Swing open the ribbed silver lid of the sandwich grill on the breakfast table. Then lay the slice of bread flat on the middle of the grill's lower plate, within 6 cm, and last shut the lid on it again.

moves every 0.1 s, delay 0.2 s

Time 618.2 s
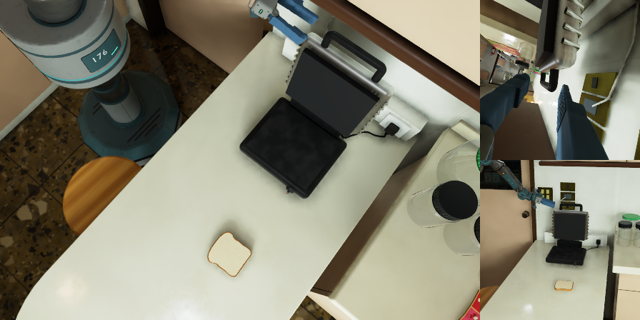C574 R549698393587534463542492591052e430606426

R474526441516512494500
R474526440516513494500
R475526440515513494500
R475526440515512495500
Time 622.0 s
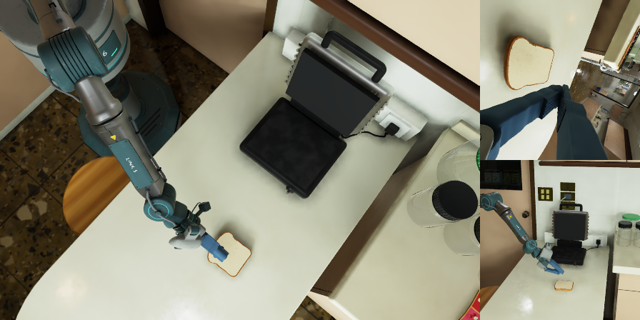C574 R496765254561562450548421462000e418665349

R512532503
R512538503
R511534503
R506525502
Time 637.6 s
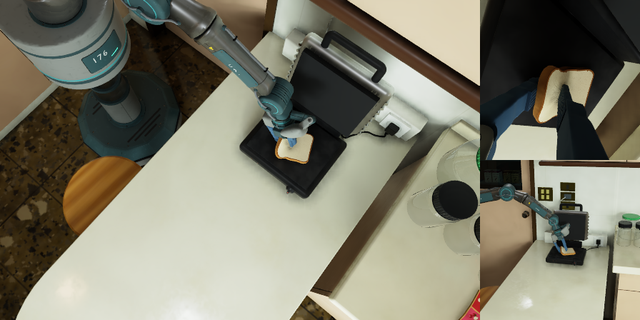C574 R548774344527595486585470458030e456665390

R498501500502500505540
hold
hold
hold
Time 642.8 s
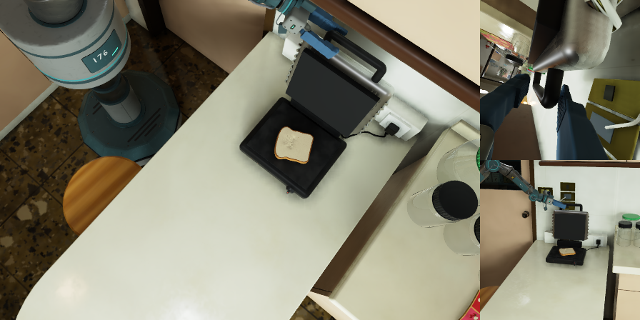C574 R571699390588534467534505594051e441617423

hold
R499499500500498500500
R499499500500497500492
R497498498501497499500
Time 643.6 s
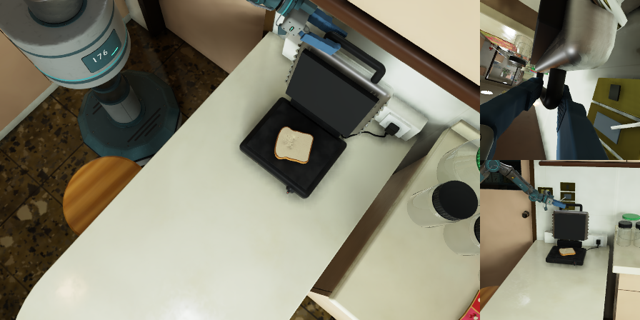C574 R569699388588533465537501593030e440616422

R470496464513498488500
R464500456516500486500
R461505452518502486500
R460512451519504486500
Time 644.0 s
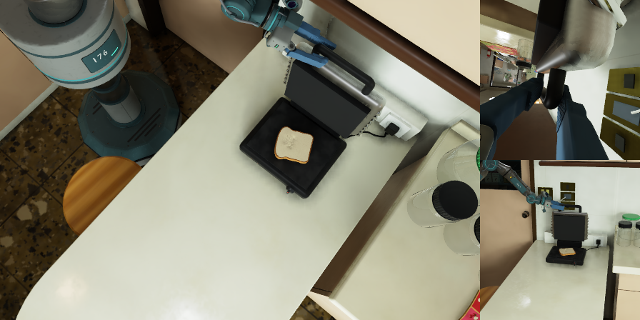C574 R559697374592526469537478590029e435613412

R460518451519505486490
R461525453519505487500
R462531455520506488500
R465537458521505488504
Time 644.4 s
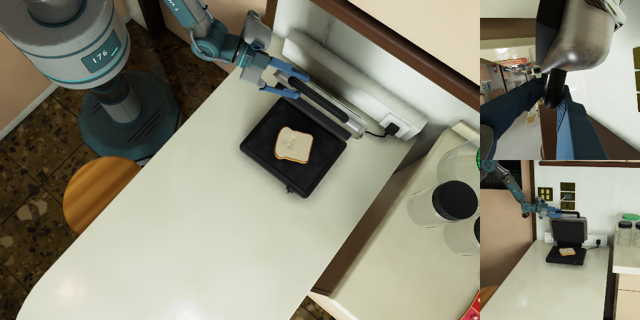C574 R542703353593516468536446576027e432617398

R467542462521504488492
R470547466521503488500
R473550470520502487500
R477554475520501485500
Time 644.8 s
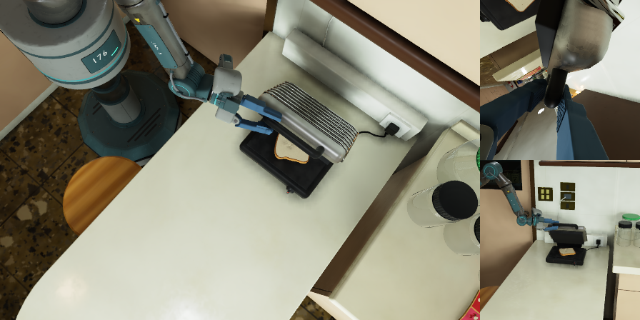C574 R528720334593513464531419551023e433630382

R480556479520501484500
R484554485518501484500
R488549490516500485500
R491538495512500488500
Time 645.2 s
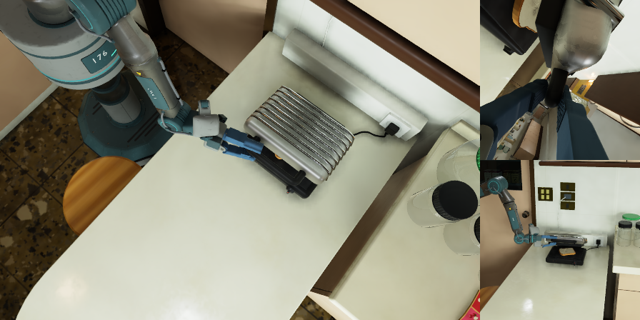C574 R519743323594504465513403521022e436655366

R494527498508500492500
R496516500505500495500
R496510501503500496530
hold
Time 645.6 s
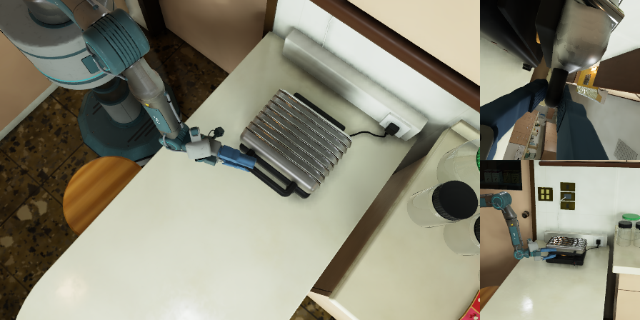C574 R517759320594497465498400503022e437672362

R497500501
hold
hold
hold
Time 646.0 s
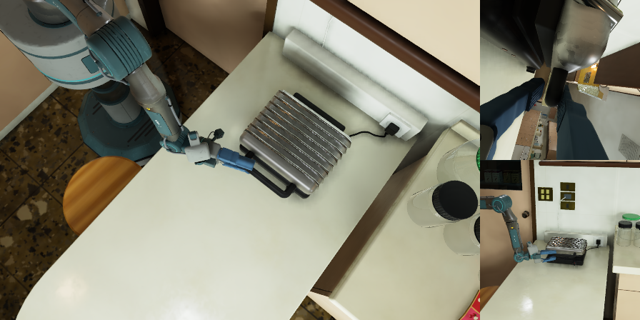C574 R516761320594495465495400502050e437674362

hold
R499500501500500500500
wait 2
R495497503
R489495506501500502500
R477493510501500503500
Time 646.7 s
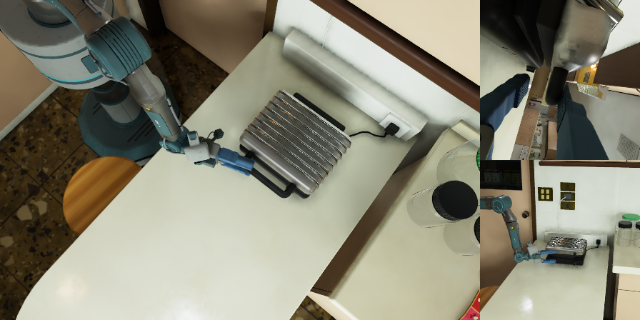C574 R516761320593495465495400502052e436673362

R466491514502500504500
R457485517502500506500
R454477518502499506500
R458475517502499505500
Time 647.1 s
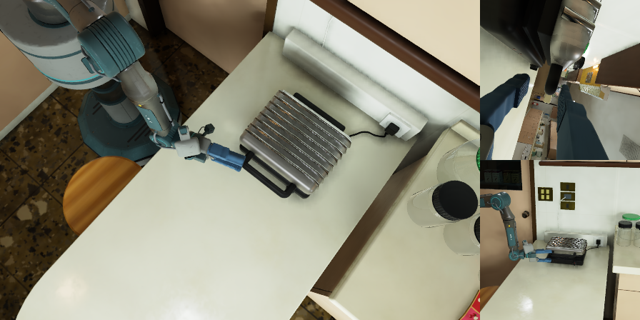C574 R505758324593501464501400499052e431663360

R467477514502499504500
R478482510501499503500
R487488506
R494494503500500501500
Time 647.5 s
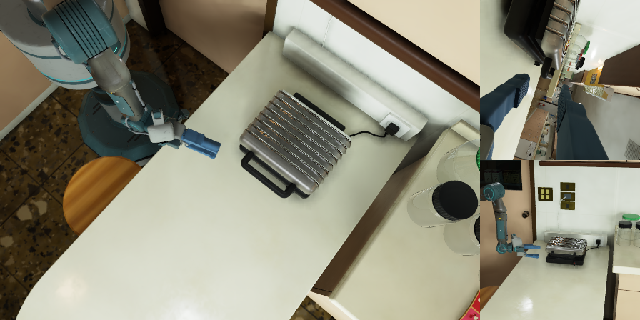C574 R488749331593509465509400497052e423648359

hold
hold
hold
hold
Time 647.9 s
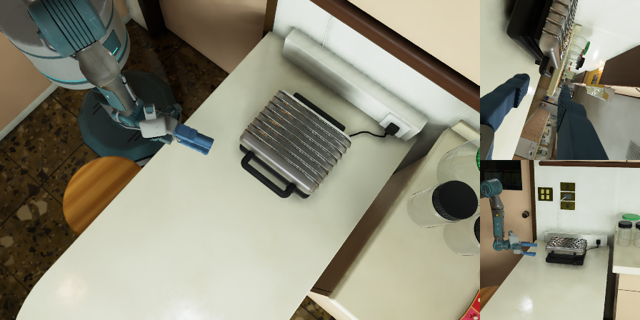C574 R486747331593511465510401497052e422646359

hold
R500498502
R501499503
hold
R500499501
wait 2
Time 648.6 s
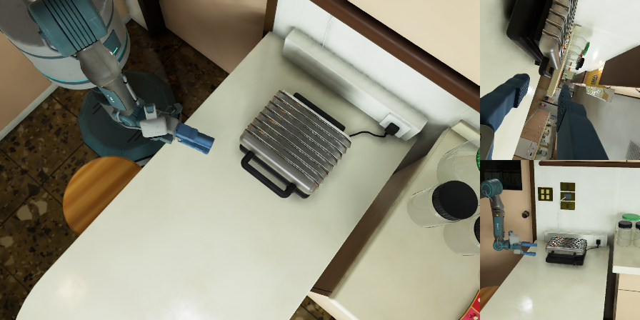C574 R486747332593511465510401497052e422646359

hold
hold
hold
hold
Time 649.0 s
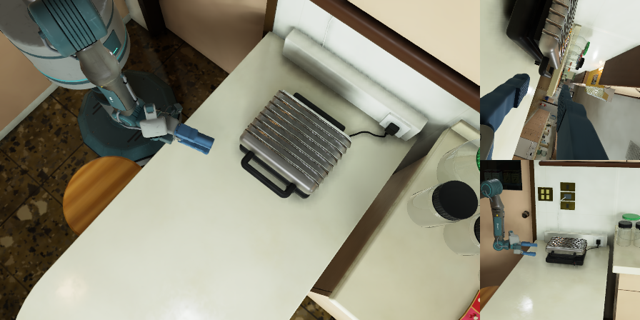C574 R486747332593511465510401497052e422646359

hold
hold
hold
hold
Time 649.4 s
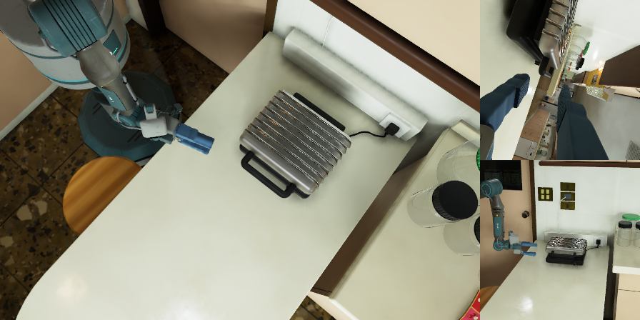C574 R486747332593511465510401497052e422646359

done
